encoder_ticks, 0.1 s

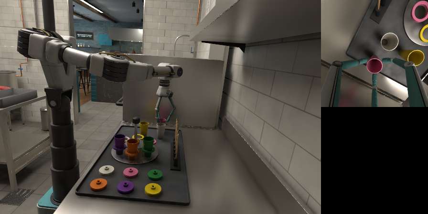R joints 78 11 -83 65 -103 89 51, 589 54 88, 0 0 -100, -100 -3 0, 53, tips 0 -33 200, 29 17 200, -28 16 200. Torso joints 452. Base. Camera 639 -1026 462, -6 96 -26, 100 8 6
2938,2177,1102,2782,877,3061,2631,53,0,-33,200,29,17,200,-28,16,200,452,0,0,2048

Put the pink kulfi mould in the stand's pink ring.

2934,2177,1100,2783,875,3057,2631,44,0,-28,200,25,14,200,-23,13,200,452,0,0,2048
